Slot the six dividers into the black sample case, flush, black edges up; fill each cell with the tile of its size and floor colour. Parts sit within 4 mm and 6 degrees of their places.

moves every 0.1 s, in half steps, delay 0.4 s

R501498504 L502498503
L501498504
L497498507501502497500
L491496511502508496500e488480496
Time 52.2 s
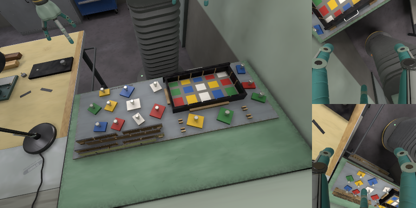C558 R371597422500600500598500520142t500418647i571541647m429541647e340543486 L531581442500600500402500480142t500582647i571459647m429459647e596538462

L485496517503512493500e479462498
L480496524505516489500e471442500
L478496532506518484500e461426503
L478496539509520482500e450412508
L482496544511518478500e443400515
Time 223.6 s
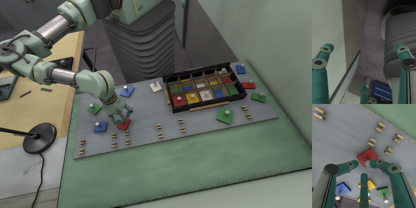C558 R441645325500600500401500486031t500477646i520512646m480512646e377567345 L533578454516592537443539427142t500582647i571459647m429459647e538482487

R499498503
R502510503
R502524503
R502532503
R501530502t500504500i497498500m503498500
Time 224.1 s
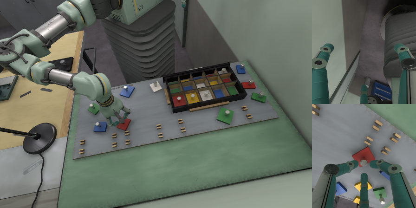C558 R440645324500600500401500485031t500477646i520512646m480512646e376566346 L533578454516592537443539427142t500582647i571459647m429459647e538482487

R499522503
R499514503t500504500i497497500m503498500
Rt500504500i497497500m504498500
Rt500504500i496498500m504498500
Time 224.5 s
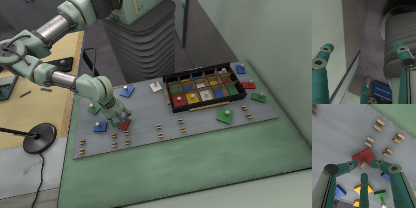C558 R440650324500600500401500485029t500477646i519512646m480512646e377567345 L533578454516592537443539427142t500582647i571459647m429459647e538482487

Rt500504500i496498500m504498500
Rt500502500i496498500m504497500
Rt500501500i499499500m500499500
R499494503t500505497i493496496m506496496
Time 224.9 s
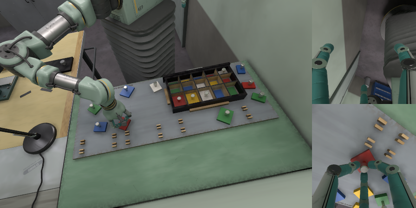C558 R440652324500600500401500485019t500483646i516509646m485509646e377568344 L533578454516592537443539427142t500582647i571459647m429459647e538482487

R499474503t500510495i487493492m512493492
R502450503t500513493i484491490m516491490
R513420508500504500500t500512494
R530406516500510500500m515492492
R564422529500516500500
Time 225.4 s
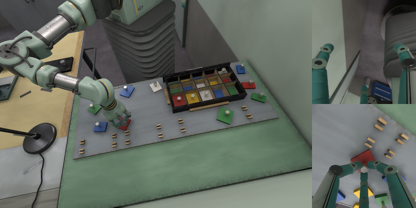C558 R440652324500600500401500485016t500484646i514508646m486508646e377568345 L533578454516592537443539427142t500582647i571459647m429459647e538482487

R597450542500522500500
R617476550500524500500
R628490555500526500500e617510441
R629496557500526500500e628508446
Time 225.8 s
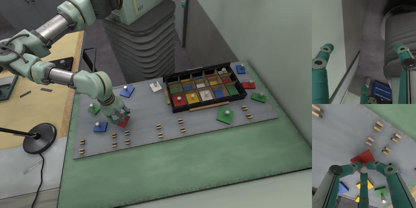C558 R443640326500600500401500488014t500485646i513508646m487508646e378566344 L533578454516592537443539427142t500582647i571459647m429459647e538482487

R627496558500526500500
R626494556500526500500t500510495i488492493m513494493
R626496556500528500500t500508497i490494495m510495495
R629498557500528500500
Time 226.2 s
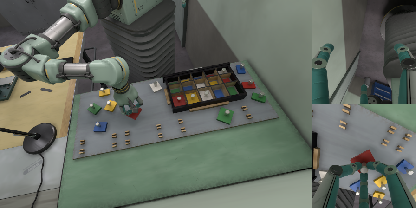C558 R462636333500600500400500502014t500485646i513508646m487508646e395568335 L533578454516592537443539427142t500582647i571459647m429459647e538482487

R629498557500528500500
R629496557499526498500
R629496557499526498500
R627496558499526498500
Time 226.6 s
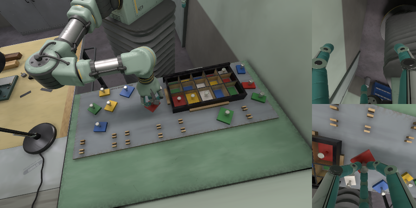C558 R484636342500600500402500518015t500485646i514508646m487508646e419570329 L533578454516592537443539427142t500582647i571459647m429459647e538482487

R626498556499526498500
R626496556501526497500
R628498555502526499500
R629496557500526500500
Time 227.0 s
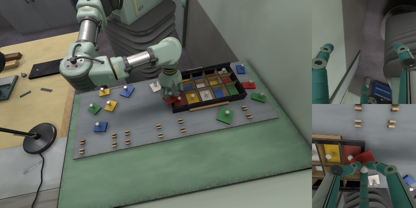C558 R506636351500600500405500533015t500485646i514508646m487508646e443573329 L533578454516592537443539427142t500582647i571459647m429459647e538482487

R629496557500526500500
R627496558499526498500t500509496i489493494m511494495
R626496556499526498500t500510495i487492493m512494494
R626496556499526498500t500511494i486491491m514493492
